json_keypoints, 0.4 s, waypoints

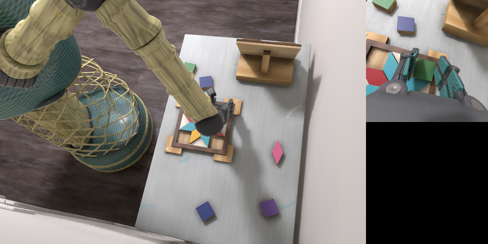R 687 -446 55, 28 54 -80, 89 -45 1, 48. Camera 600 -919 1077, -6 41 -91, 96 -24 -17
{"arm": {"points": [653.6, -510.5, 150.9, 656.7, -430.6, 55.2, 717.4, -461.4, 55.6]}}

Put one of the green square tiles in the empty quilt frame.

{"arm": {"points": [653.4, -510.5, 146.9, 660.9, -432.8, 51.2, 713.0, -459.3, 51.6]}}
